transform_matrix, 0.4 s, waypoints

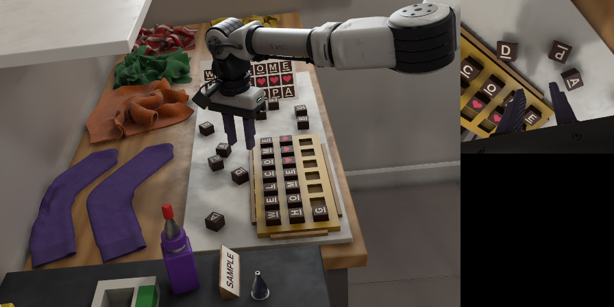R 756 179 65, 0 1 -100, 93 -36 -1, 34. Camera 485 1137 671, 25 -81 -54, -97 -22 -12
matrix: 0.359 0.933 -0.004 0.756 0.933 -0.359 0.006 0.179 0.004 -0.006 -1.000 0.065; gripper: 0.034

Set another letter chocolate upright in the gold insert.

matrix: 0.627 0.779 0.000 0.855 0.779 -0.627 0.007 0.079 0.006 -0.004 -1.000 0.061
